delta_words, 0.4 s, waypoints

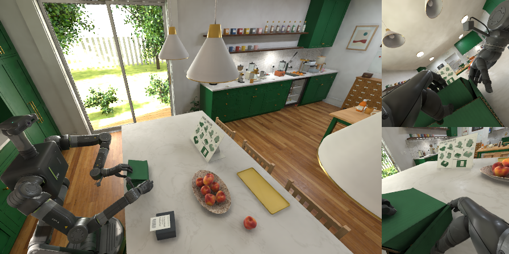R -375 989 785, -42 70 58, 81 0 58, 96, tips 15 -12 123, 21 101 126, 4 106 125, -12 106 121, -28 104 102. L -483 933 840, 72 67 20, -64 75 -19, 39, tips 14 -20 124, 21 -74 125, 4 -75 125, -12 -74 121, -27 -73 109. Base. Camera 1042, -1 53 85, 100 1 0

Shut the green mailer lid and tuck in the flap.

R left 2 down 1 tipaway 0t501500500i501491502m500500500r500500500l500500500 L right 2 down 2 away 1 tipright 1 close 15t502495500i500501499m500501500r500500500l500500500 B500500500
